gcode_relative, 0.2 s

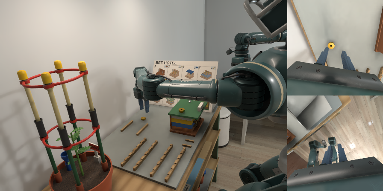R 329 -228 194, 0 1 -100, 3 -100 -1, 18. L 596 252 87, 0 0 -100, -100 -2 0, 42. Base. Camera -236 798 566, 77 -51 -37, -58 -80 -11

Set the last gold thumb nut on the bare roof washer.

T2 G91 G1 X9.7 Y3.0 Z-4.0 A0.0 B-0.1 C4.0 S41.9
